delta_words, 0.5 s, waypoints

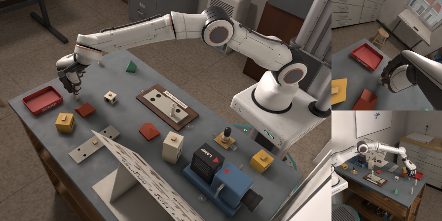R -329 796 834, 0 100 0, -75 1 66, 3, tips 22 53 176, 33 77 178, 9 77 178, -14 57 90, -30 56 81. Camera 849, 4 73 68, 100 -6 0

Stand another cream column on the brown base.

R right 60 up 50 away 10 ccw 1 close 3t501512496i498495498m500493497r500501493l500502495
